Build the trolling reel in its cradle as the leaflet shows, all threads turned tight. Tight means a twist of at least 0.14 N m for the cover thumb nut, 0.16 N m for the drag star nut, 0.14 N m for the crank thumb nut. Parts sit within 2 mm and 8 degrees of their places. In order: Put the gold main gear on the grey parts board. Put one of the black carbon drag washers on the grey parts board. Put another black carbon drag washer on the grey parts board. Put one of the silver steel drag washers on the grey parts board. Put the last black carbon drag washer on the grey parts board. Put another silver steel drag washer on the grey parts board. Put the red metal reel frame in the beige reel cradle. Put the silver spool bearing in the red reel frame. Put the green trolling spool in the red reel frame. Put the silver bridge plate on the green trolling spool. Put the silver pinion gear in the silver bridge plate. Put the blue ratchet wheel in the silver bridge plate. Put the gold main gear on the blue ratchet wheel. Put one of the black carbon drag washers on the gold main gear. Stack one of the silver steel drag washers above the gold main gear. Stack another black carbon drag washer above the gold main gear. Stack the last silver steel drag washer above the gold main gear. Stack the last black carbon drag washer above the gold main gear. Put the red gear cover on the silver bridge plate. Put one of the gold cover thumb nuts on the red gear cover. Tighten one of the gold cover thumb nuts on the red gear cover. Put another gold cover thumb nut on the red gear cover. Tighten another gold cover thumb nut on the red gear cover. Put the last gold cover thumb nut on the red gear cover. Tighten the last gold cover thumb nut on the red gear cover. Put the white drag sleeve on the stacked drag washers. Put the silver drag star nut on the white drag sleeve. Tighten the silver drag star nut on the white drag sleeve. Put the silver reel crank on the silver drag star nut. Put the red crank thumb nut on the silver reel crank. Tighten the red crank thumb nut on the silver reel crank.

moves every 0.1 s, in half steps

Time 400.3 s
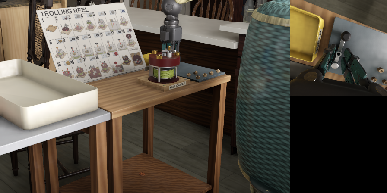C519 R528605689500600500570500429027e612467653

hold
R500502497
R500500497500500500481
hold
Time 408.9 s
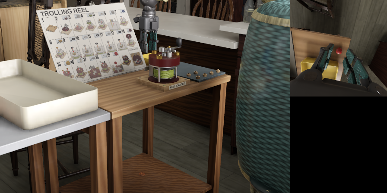C519 R506602739500600500582500558040e606507683

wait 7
R500498497
hold
hold
hold
R499508502500500500491
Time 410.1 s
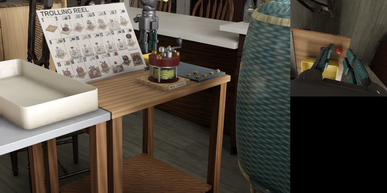C519 R506602738500600500582500558040e606507682

R499518502
R499524502
R500524500
R500518500
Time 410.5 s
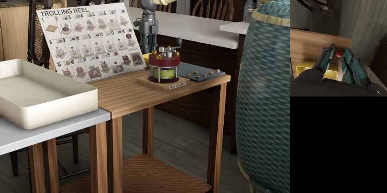C519 R506607739500600500582500558031e605509683

R500512500
hold
hold
R501498498502500501478
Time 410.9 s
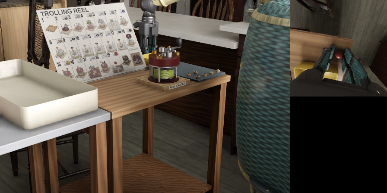C519 R506608739500600500582500558031e605509683

hold
R500500500500500500500
R498500499
hold
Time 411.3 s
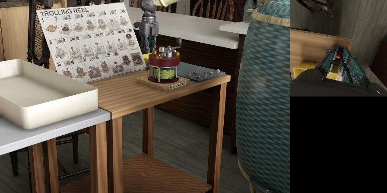C519 R506608739500600500582500558017e605509683

hold
hold
R499474494
R501446486500498500500e514476491
R505422466500494500500e527460485
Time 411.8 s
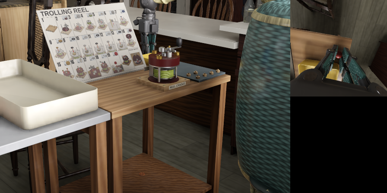C519 R506603738500600500581500558017e607507682

R510416444501490498500e535450481
R510414424501488498500
R512418408498486499500
R515424398498484499500
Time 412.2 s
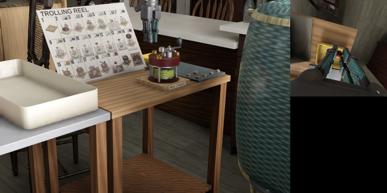C519 R508585723500600501576500565017e615494677

R517430395498482499500e549448472
R518436391498480499500e548456474
R517440389498480499500e543458473
R517446385498480499500e537460471
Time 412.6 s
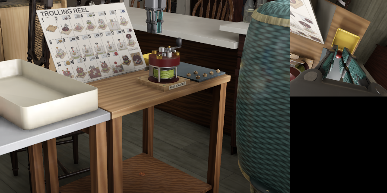C519 R512571700500600501566499575017e626484671

R515450381498480499500e535462471
R518456381498480499500e532466471
R518460381498480499500e528468473
R518466378497480498500e523470473
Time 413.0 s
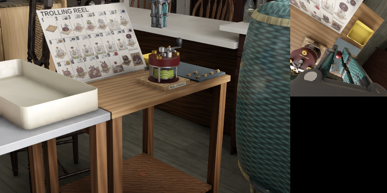C519 R516561675500600502554499584017e633476664

R516470377497480498500e519472472
R517478375498478499500e515474474
R519488373497478500500e511476476
R517504375497478500500e503480480
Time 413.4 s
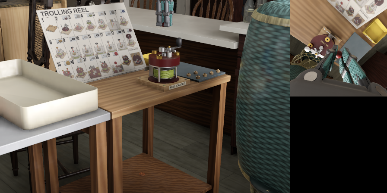C519 R520556649500600501541499591017e636469658

R515522381498480499500e493484482
R513542407498484499500e484492491
R509554436498490499500e480500500
R504550468497494500500e481506505
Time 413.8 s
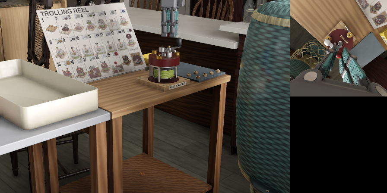C519 R523564629500600501530499595017e634467655

R500536487e487506507
R501518496
hold
hold
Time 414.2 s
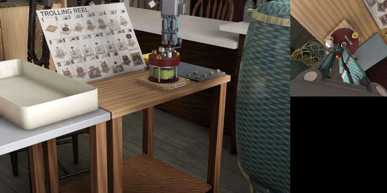C519 R523569628500600500529500596017e632468656

hold
R498500499
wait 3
R500500500
R499502502
R498506503
R499508502
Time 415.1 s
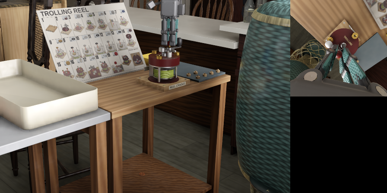C519 R522570628500600500529500596017e631468656

R498510499
R498510499
R498510499
R500500500500500500500
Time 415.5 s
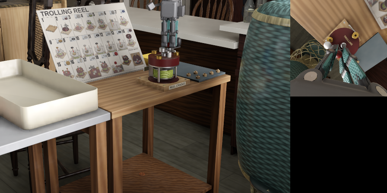C519 R522570628500600500529500596017e631468656

hold
hold
hold
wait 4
R500500500500506500500
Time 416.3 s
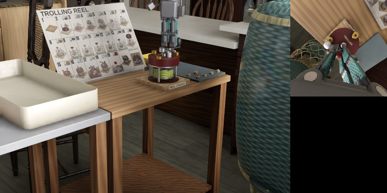C519 R522570628500600500529500596017e631468656

R500500500500530500500
R500502500500554500500e495472466
R500500500500566500500
R500500500499568502500e494466455
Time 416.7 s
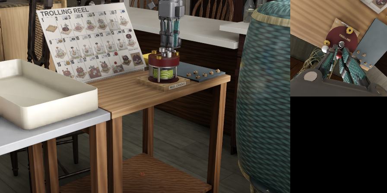C519 R522570628500600500563500577017e630463650

R500500500500568500500
R499500502500562500510e491468456
R499500502502538501509
hold
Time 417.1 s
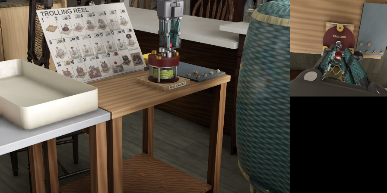C519 R522571628500600500586500550026e628456641

hold
R501498498
R500490497
R498484499500492500500
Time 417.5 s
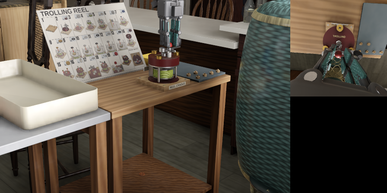C519 R522569628500600501586500551026e629456641

R500488500500462500500e511522531
R500496500500428500500e512542560
R500502500500402497500
R500500500501388498500e507560576
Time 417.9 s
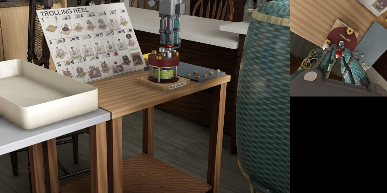C519 R522568628500600500545500589026e631463651

R498500499500382500500
R500500500500382500500e505564566
R498502499501384498500
R500500497501384498500e497558553
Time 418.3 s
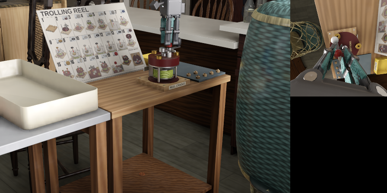C519 R522568628500600501460499592026e632476665

R500500497500386500500
R500500500500388500500e496556545
R500500500501388498500
R498500499501386498500e493550535
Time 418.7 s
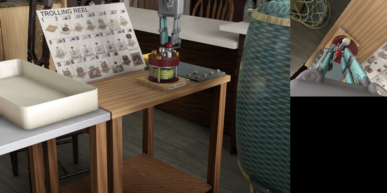C519 R522568628500600501405500532026e631488674

R498500499500388500500
R500500500500390500500e493546530
R501500498501390498500
R498502499501392498500e491544526
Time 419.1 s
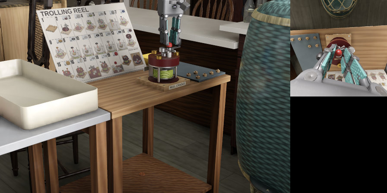C519 R522568628500600501412500452026e630497681

R498502499501392498500
R500500500501392498500e491540521
R500498497500394500500
R500500497498404499500
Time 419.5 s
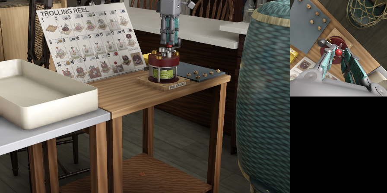C519 R522568628499600500471500404026e628506685

R500502500501422498500e492528514
R500504500500456500500
R500504500
hold
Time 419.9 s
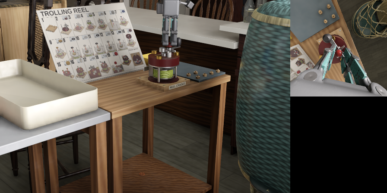C519 R523569628500600500499500400026e627510687

hold
R498500499501498498486
R498502499501502498500
R498500499500530500500
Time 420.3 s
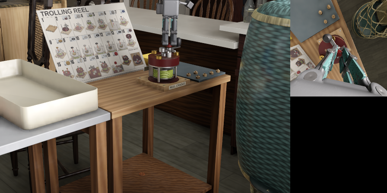C519 R522569628500600500496500400016e627509687

R498500499499562502500
R500500497499588502500e507474488
R498500499500602500500
R500500500500608500500e507464480
